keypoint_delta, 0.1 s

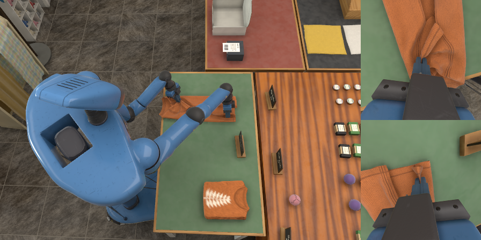R 221 1673 825, 12 95 -28, -5 -27 -96, 3. L -92 1670 942, 30 94 -18, -46 -2 -89, 3. Base. Camera 1699, -4 90 43, 100 5 0

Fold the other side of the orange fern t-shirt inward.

R500500500499499495500501504 L504494501502501504499500496 B500500500
